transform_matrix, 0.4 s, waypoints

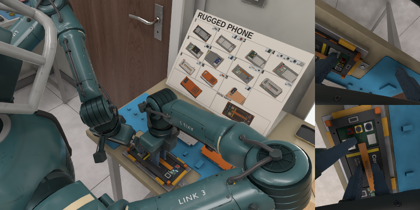R 360 -110 873, 0 0 -100, 100 1 0, 19. L 323 1 871, 37 5 -93, -32 94 -8, 110. Base. Camera 15 -401 1495, 55 49 -68, 68 -73 3
right matrix: -0.014 1.000 -0.001 0.360 1.000 0.014 0.003 -0.110 0.003 -0.001 -1.000 0.873; gripper: 0.019
left matrix: -0.872 -0.322 0.368 0.323 -0.328 0.943 0.049 0.001 -0.363 -0.077 -0.929 0.871; gripper: 0.110
base: 0.000 0.000 0.000

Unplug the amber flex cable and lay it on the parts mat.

right matrix: -0.013 1.000 -0.002 0.360 1.000 0.013 0.004 -0.110 0.004 -0.001 -1.000 0.873; gripper: 0.011
left matrix: -0.876 -0.321 0.361 0.323 -0.323 0.945 0.057 0.002 -0.359 -0.066 -0.931 0.866
